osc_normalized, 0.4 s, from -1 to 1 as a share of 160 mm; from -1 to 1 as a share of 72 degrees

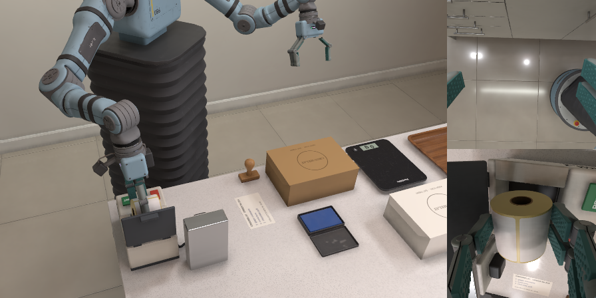R 362 -570 1038, 16 -10 -98, -75 64 -19, 64. L 541 223 1085, 29 -30 -91, -68 -73 2, 120. Camera 851 -1136 1780, -34 71 -62, 90 44 0

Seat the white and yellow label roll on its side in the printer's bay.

[-0.005, -0.015, -0.019, 0.068, -0.016, -0.049, 0.10, 0.000, 0.000, 0.000, 0.000, 0.000, 0.000, -1.00]
